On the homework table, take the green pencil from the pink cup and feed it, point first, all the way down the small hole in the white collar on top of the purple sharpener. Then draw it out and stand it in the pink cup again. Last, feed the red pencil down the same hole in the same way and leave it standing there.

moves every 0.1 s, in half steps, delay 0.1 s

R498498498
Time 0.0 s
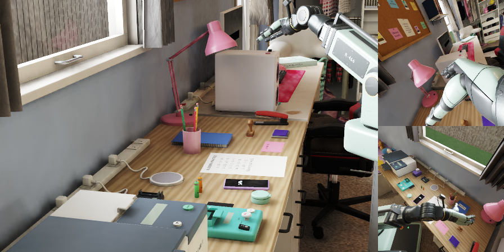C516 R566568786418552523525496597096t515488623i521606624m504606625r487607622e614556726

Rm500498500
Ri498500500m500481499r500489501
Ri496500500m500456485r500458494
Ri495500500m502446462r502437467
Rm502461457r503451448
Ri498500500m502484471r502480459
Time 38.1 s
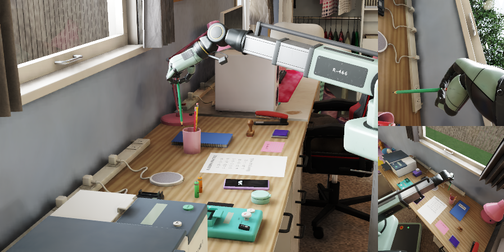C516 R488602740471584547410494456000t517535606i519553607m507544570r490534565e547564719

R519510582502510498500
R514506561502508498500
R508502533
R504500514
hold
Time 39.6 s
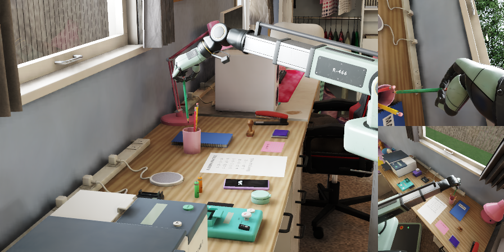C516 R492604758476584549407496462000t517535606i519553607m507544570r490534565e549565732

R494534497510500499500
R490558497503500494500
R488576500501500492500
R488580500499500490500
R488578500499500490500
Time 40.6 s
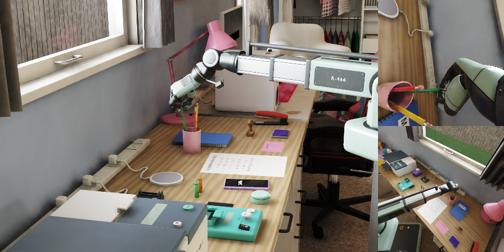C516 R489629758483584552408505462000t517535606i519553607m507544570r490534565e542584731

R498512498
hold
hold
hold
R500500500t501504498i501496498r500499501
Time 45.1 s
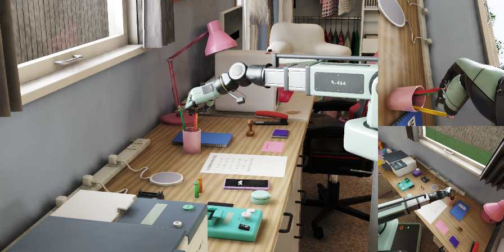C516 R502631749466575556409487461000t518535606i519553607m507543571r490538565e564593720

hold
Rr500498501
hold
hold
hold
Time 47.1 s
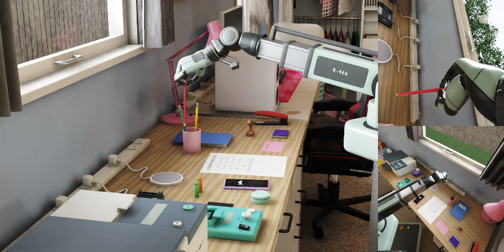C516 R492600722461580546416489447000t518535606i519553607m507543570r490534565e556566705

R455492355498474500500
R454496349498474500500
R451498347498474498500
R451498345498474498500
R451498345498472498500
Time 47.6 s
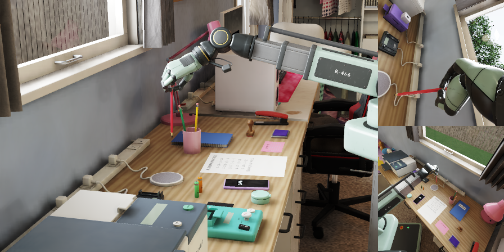C516 R482599688453580537427489432000t518535606i519553607m507543570r490534565e547564685

R451498345496472499500
R449498347496472499500
R449498347496472499500
R449498347498472498500
R449498345498472498500
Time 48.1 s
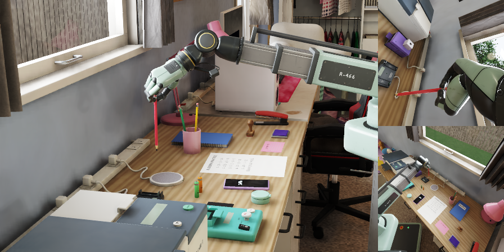C516 R471598653448582526443489419000t518535606i519553607m507543570r490534565e535563664

R449496345498474498500
R449496347496474499500
R449496347496474499500
R450498349498472498500
R453504355498474498500
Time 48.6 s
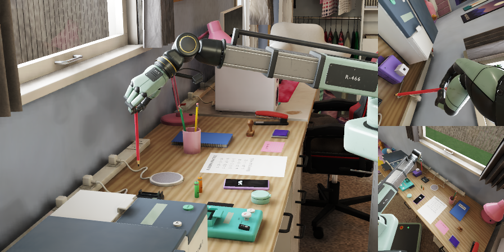C516 R460598618446583514460489409000t518535606i519553607m507543570r490534565e520562641

R458512368498476498500
R470528411
R484538454498492500500
R494530487
hold
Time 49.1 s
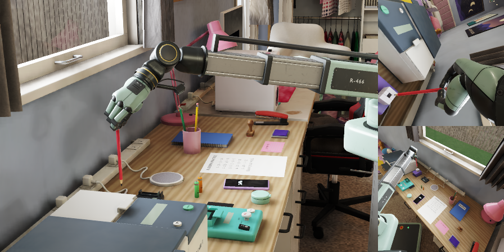C516 R452602592445583505474489404000t518535606i519553607m507543570r490534565e508565624

hold
hold
hold
hold
R500500502
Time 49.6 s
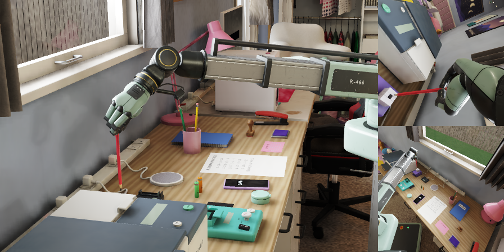C516 R452604592445583504474488404000t518535606i519553607m507543570r490534565e508566624

R501500504
hold
hold
hold
R500504500
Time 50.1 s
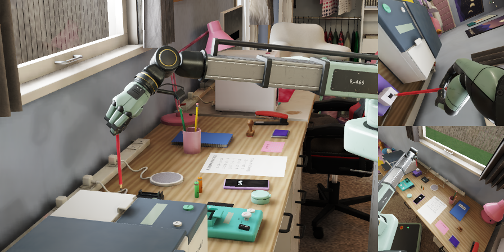C516 R452604593445583504474488404000t518535606i519553607m507543570r490534565e508567624

R498508500
R498512500
R498514500
R500516500
R500516500500498502500
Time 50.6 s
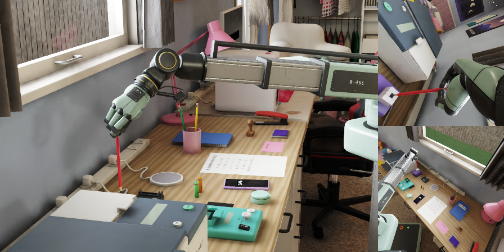C516 R452606593445583504474488404000t518535606i519553607m507543570r490534565e508568624

R500518500
R500518500
R500514500
hold
hold
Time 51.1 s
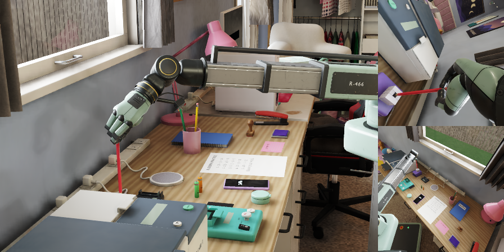C516 R452610593444583504475488404000t518535606i519553607m507543570r490534565e508572624

hold
R498508500
R498520500
R498530500
R500532500
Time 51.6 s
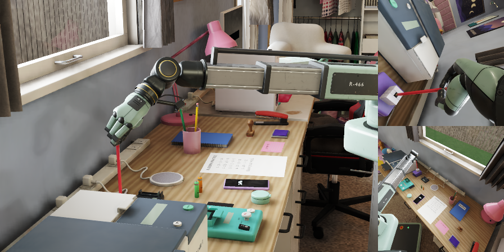C516 R452612593444583504475488404000t518535606i519553607m507543570r490534565e508573624

R500528500
R500522500
hold
hold
Rr501499502
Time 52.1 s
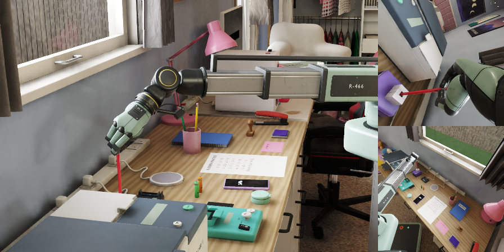C516 R452617593444583504475488404000t517536605i519553607m507543570r490534565e508578624

Ri501495497
hold
hold
R498502500t500503499i500497499
R498498500t500499500i500499500
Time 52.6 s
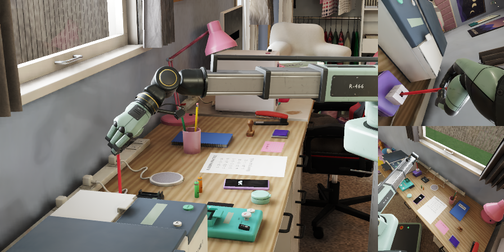C516 R452617593444583504475488404000t517536605i519553607m507543570r491533567e508578624

Ri500501500
Rt500499500
R500500500t500499500i500501500
R500496500t500498500i500501500
R500482500t500495500i499506500
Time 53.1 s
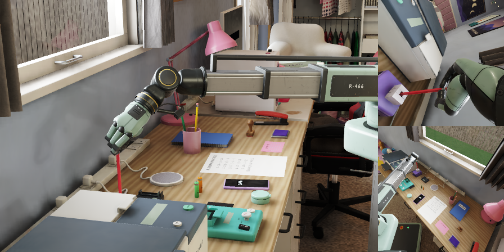C516 R452617593444583504475488404000t517534605i519555607m507543570r491533567e508578624

R500462500t500492502i498511500m500500502r499503500
R502436500t500493501i499511500r499505499
R506416501i499507500m500500502r499505499
R528410510t500500499m499500502r500503500
R551416519t500501500r500502500
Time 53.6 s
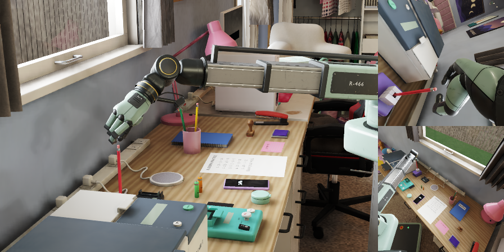C516 R452607593444583504475488404015t517525606i517567607m507543572r490538566e508570624

R576430526
R585442529m500500501
R572458525
R553472519
R525486509
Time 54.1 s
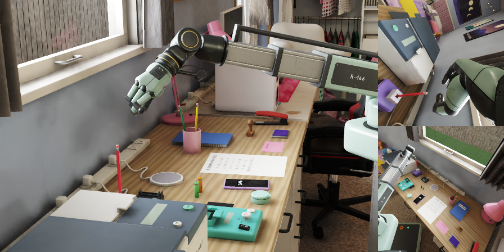C516 R467592598444583504475488404015t517526606i517568607m506543574r490540566e523557629

R510494503
hold
hold
hold
hold
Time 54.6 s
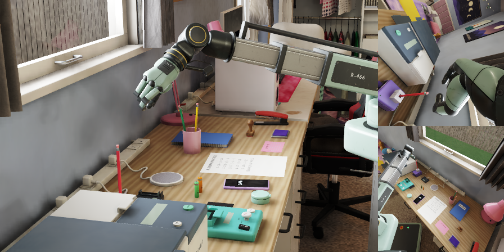C516 R471590599444583504475488404015t517526606i517568607m506543574r490540566e526555630

hold
hold
hold
hold
hold
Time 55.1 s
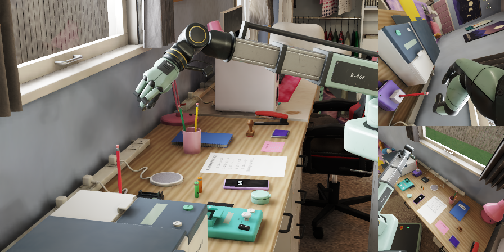C516 R471590599444583504475488404015t517526606i517568607m506543574r490540566e526555630

hold
hold
hold
hold
hold
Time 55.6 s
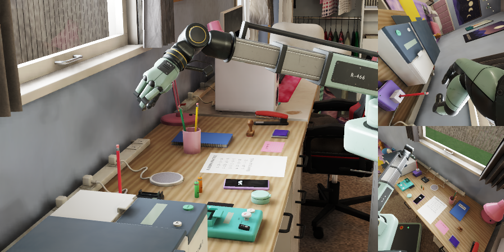C516 R471590599444583504475488404015t517526606i517568607m506543574r490540566e526555630

hold
hold
hold
hold
hold
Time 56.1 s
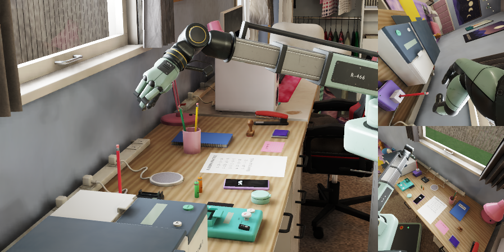C516 R471590599444583504475488404015t517526606i517568607m506543574r490540566e526555630

done
